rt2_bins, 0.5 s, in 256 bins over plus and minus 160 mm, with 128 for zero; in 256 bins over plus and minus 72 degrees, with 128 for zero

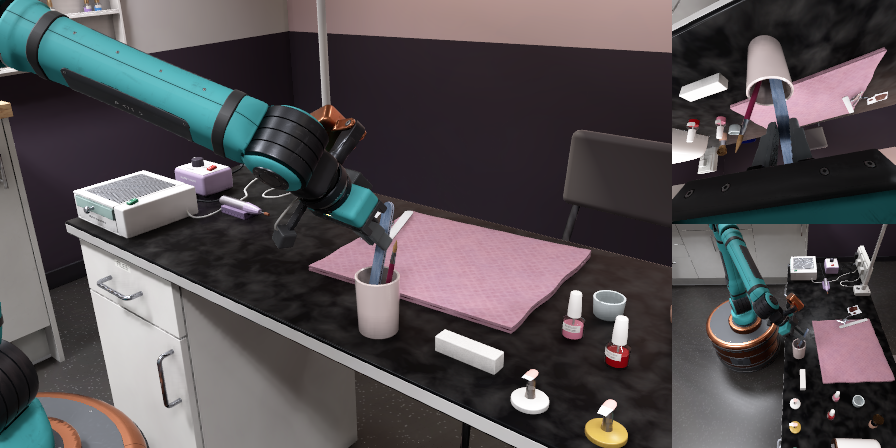R 714 -58 144, 52 42 -75, -63 78 0, 16. Camera 635 -939 529, 2 93 -38, 100 -4 -5

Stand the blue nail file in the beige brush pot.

0 128 128 123 128 128 128 177
